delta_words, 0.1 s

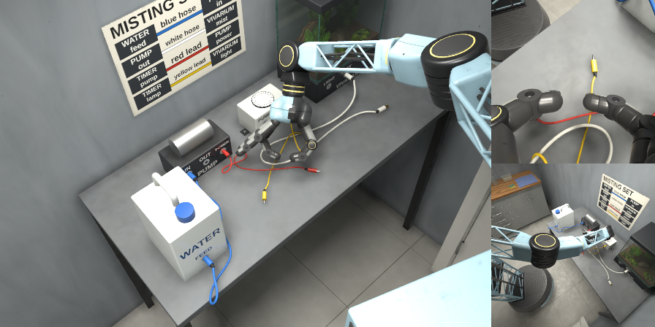R 25 1027 839, -17 77 -62, -98 -9 16, 23, tips 0 -25 158, 30 123 159, 0 22 160, -30 125 157. Camera 1106, -6 78 63, 100 8 0

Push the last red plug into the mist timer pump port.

R right 3 up 1 away 6 ccw 15 tipright 1 close 1t500500499i500503497m500501500r500499501
